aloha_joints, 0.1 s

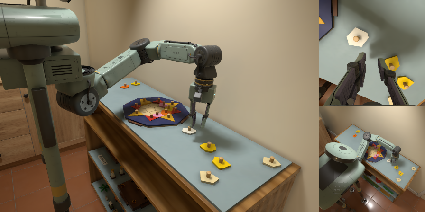R joints -24 111 78 109 -114 -95 -121, 588 -252 87, 0 1 -100, 55 -84 -1, 26. Torso joints 599. Base. Camera 71 -745 457, 52 75 -41, 84 -55 5
[-0.412, 1.930, 1.354, 1.899, -1.983, -1.656, -2.120, 0.21, 0.599, 0.000, 0.000, 0.000]

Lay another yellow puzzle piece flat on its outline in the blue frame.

[-0.239, 1.933, 1.397, 1.806, -1.966, -1.644, -2.339, 0.21, 0.600, 0.000, 0.000, 0.000]
